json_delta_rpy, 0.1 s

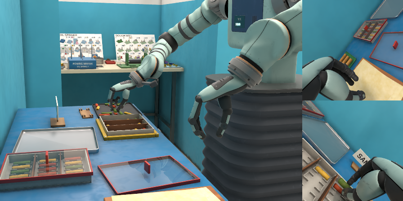R 468 -189 863, 25 1 -97, 97 0 25, 2, tips 13 28 104, 13 50 105, 5 36 61. L 387 430 963, 0 0 -100, -98 17 0, 22, tips 13 -22 105, 17 -56 105, 3 -57 105. Base. Camera 673 1021 1166, -26 -94 -22, -96 26 2

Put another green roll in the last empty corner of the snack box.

{"right": {"position": {"x": 5.1, "y": 26.2, "z": -1.5}, "rotation": {"roll": 0.1, "pitch": -1.7, "yaw": -0.3}, "grip": 0.01}, "left": {"position": {"x": 0.1, "y": 0.4, "z": -0.2}}}
